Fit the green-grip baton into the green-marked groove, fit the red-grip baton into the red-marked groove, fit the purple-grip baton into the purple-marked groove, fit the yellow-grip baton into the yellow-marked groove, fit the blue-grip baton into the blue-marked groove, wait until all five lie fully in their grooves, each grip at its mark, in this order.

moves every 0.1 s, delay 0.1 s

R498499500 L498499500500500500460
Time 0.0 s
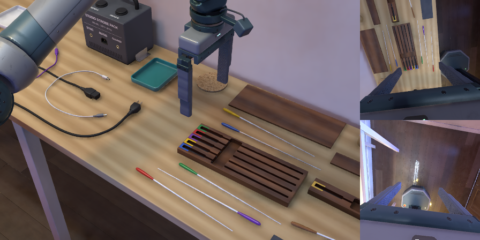C543 R479661282500600500440500420128e410628247 L514655433500600500440500420128e459602496

L499501500500500500460
L499504499500500500460
L501515496500500500460
L503530492500501500460
L505546489500501500477
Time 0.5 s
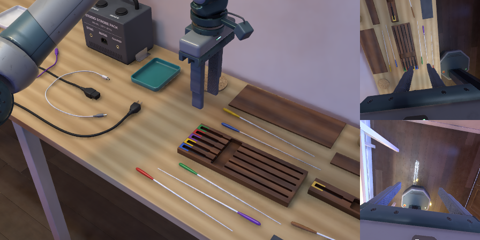C543 R479661282500600500440500420128e410628247 L515657433500600500440500420034e459603496

L507559486
L508567485500501499500
R499499500 L508570483
L507571485500502499500
L505571488
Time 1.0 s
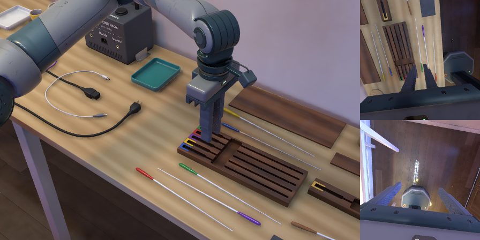C543 R479661282500600500440500420128e410628247 L518679428500600500439500421024e466614495

L503567492
L500561496
L499548498
L498532500
L498517500
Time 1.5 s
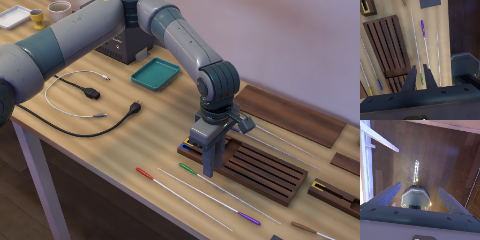C543 R479661282500600500440500420128e410628247 L520706424499600501438500422024e471629494

hold
hold
hold
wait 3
L498498501
L497497502
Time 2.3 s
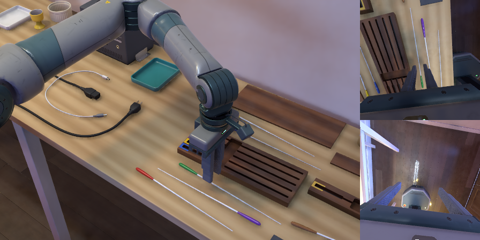C543 R479661282500600500440500420128e410628247 L520709424500600500438500422024e471631493

hold
hold
hold
hold
L498501501
L499504501499500500500
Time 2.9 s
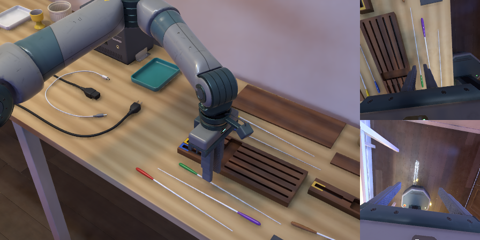C543 R479661282500600500440500420128e410628247 L519709425500600500438500422024e471629494

L500511501
L500516501
L499519501
L499518501
L499513501
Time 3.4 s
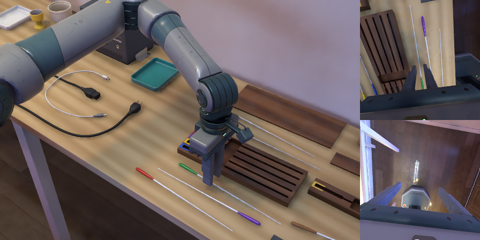C543 R479661282500600500440500420128e410628247 L520714425500600499438499422024e471631494

hold
hold
hold
hold
L498499501500500500476
hold
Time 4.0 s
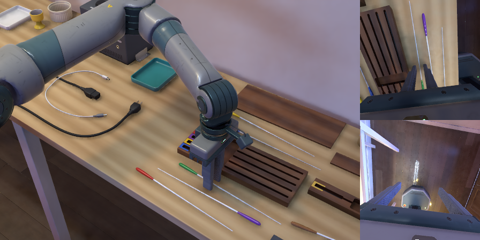C543 R479661282500600500440500420128e410628247 L520717425500600500438500422024e472634493

hold
hold
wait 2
L498494500
L498488501
L499477502
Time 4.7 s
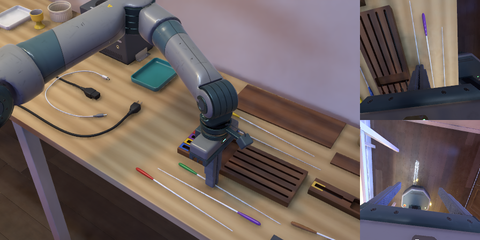C543 R479661282500600500440500420128e410628247 L520717425500600500438499422002e472633493

L500470505501500499500
L505472514504499497500
L512480526507499494500
L520489542511498491500
L527494553514497488500
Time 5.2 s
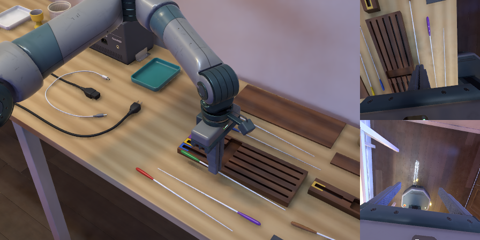C543 R479661282500600500440500420128e410628247 L522708429503600504438505421002e470624494

L530497561517497487500
L531498561517497487500
L527499554515497488500
L521501543512498490500
L513504528508499493500
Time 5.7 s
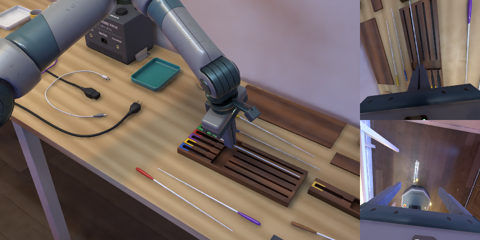C543 R479661282500600500440500420128e410628247 L534708452518595524444530423002e467613493

L506507515505499496500
L502507506
L500506502
hold
hold
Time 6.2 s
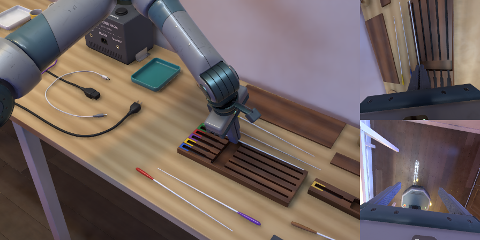C543 R479661282500600500440500420128e410628247 L537710457522593530447537424002e468613493

L498499500
hold
hold
hold
hold
L499499499
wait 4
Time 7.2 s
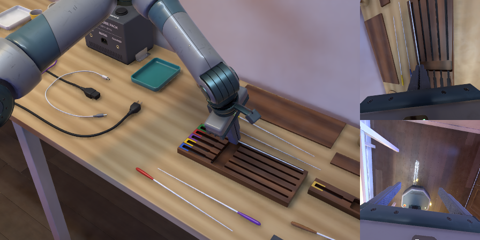C543 R479661282500600500440500420128e410628247 L537711457522593530447537424002e468613493

L498500500
L498502500500501500500
L498505500
L499506500
L499506500500500500500
L499505500
hold
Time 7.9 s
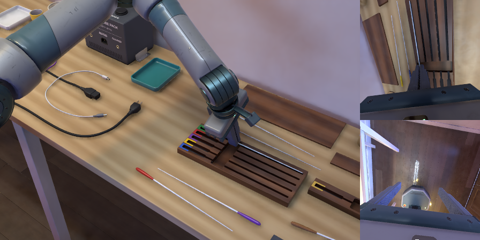C543 R479661282500600500440500420128e410628247 L537713457522593530446537424002e468615493

hold
hold
hold
L498499500500500500515
L498499500500500500510
hold
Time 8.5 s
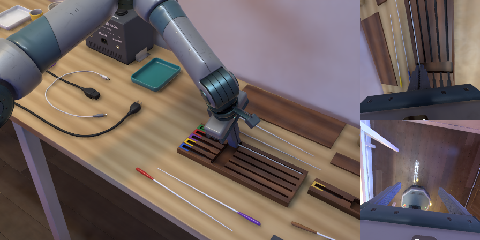C543 R479661282500600500440500420128e410628247 L537714457522593530446537424013e469616493

hold
L499496500
L499493500
L498487499
L495480497499500500500
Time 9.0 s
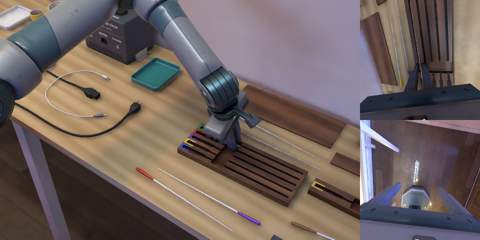C543 R479661282500600500440500420128e410628247 L537714457522593530446537424012e468615493

L486478491498500501512
L475482482496501503500
L462489471493502506500
L452495463491502507500
L446497458490502508500
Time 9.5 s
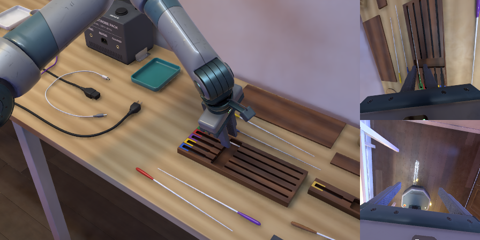C543 R479661282500600500440500420128e410628247 L533707453521594527445535424024e466609493

L443498455489502509500
L441499454489502509500
L441499453489502510500
L441500455489502509500
L444501456489502509500
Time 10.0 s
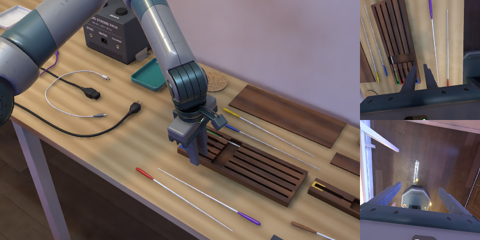C543 R479661282500600500440500420128e410628247 L512707437511598514440518422024e463607494

L452502463491502508500
L464505471493502506500
L477505482495501504500
L487505490
L493503496
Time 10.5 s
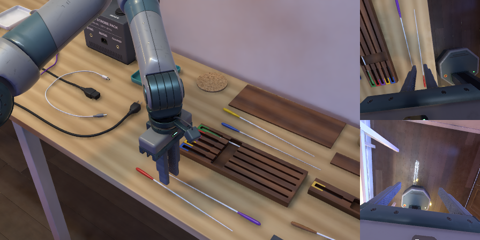C543 R479661282500600500440500420128e410628247 L493708421501600501437502422024e464611495

hold
L498500500
hold
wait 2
L500501500
L500504501
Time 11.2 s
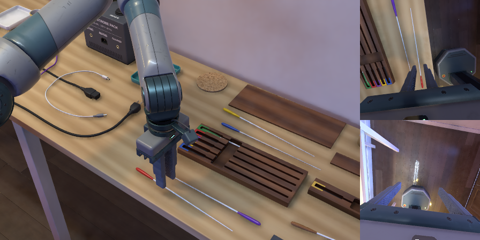C543 R479661282500600500440500420128e410628247 L492709420500600500437500422024e464611495

L500511501500501500500
L500517502
L500519501
L500518501
L499512500500500500500
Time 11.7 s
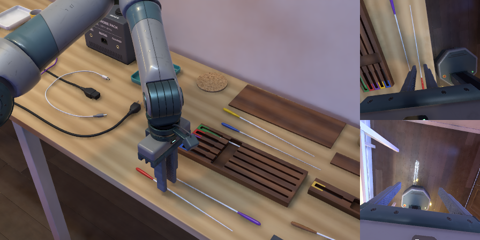C543 R479661282500600500440500420128e410628247 L492714421500600500436500423024e466614495

hold
hold
hold
L499499500500500500476
hold
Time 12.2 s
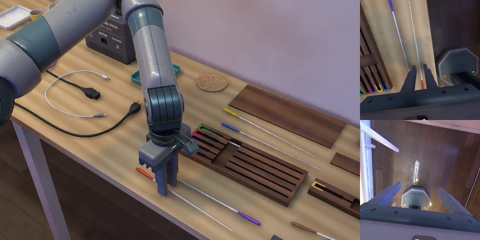C543 R479661282500600500440500420128e410628247 L492717421500600500436500423024e467617495

hold
hold
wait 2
L498494500
L499489500
L500478501
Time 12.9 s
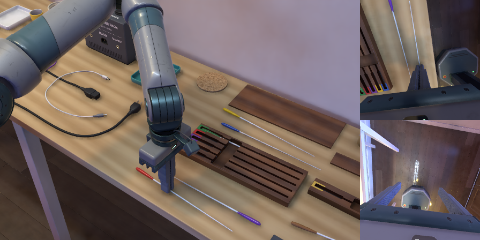C543 R479661282500600500440500420128e410628247 L492717421500600500436500423002e467617495

L502470503
L510472508500499500500
L519480515
L531490524500498500500
L541495531
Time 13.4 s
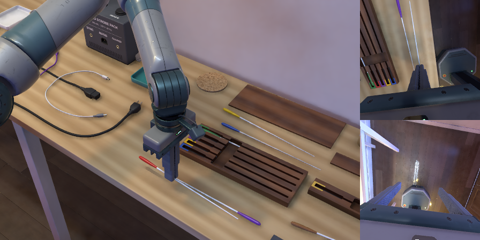C543 R479661282500600500440500420128e410628247 L496708423499600500437499422002e463609495

L547497536500497499500
L549498538
L550498539501497499500
L550498539501497499500
L550499538
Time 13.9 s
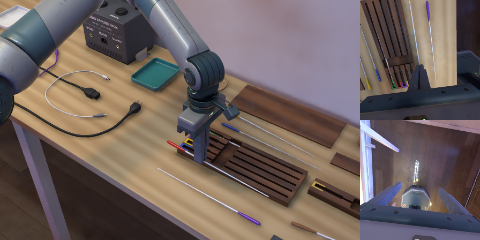C543 R479661282500600500440500420128e410628247 L515707437499600499440499420002e461607496

L548500537501498499500
L541500532500498499500
L532501526
L520504516
L510507509501499498500
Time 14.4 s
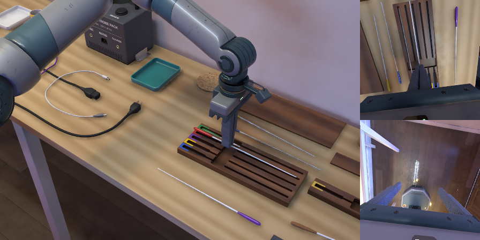C543 R480661282500600500440500420128e410628247 L532708450499600499442499419002e464613496

L503507503
L500506501
hold
hold
hold
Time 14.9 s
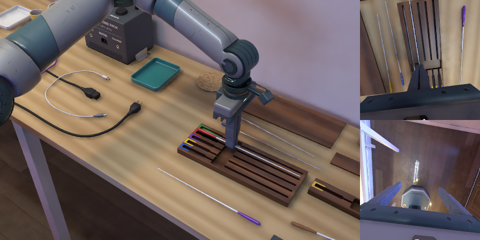C543 R479661282500600500440500420128e410628247 L534711452501600500442500418002e465616496

hold
L498501500
L498503501
L498507501
L498510501
L499510500
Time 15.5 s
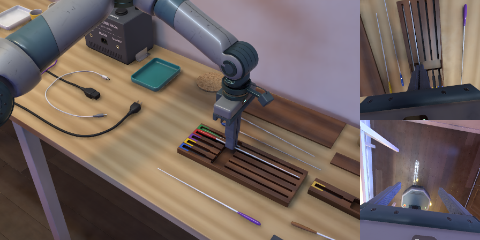C543 R479661282500600500440500420128e410628247 L534712452501600500442500418002e465616496

L499508500
L499504500500500500500
hold
hold
hold
L498498499500500500515
